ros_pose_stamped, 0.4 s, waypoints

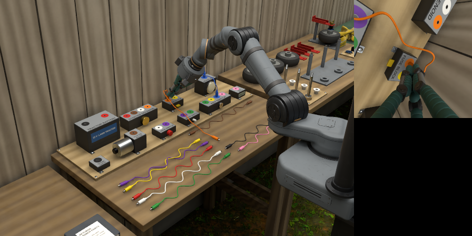R 818 -15 84, 56 15 -82, 16 94 29, 2. Base. Camera -401 1159 937, 61 -61 -50, -70 -71 1
pose: {position: {x: 0.8176, y: -0.0155, z: 0.0837}, orientation: {x: 0.119, y: 0.945, z: 0.116, w: 0.281}}
gripper: {position: 0.0020}
base: {forward: 0.0000, left: 0.0000, turn_left: 0.000}

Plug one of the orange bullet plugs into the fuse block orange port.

pose: {position: {x: 0.8176, y: -0.0154, z: 0.0837}, orientation: {x: 0.119, y: 0.945, z: 0.116, w: 0.281}}
gripper: {position: 0.0179}
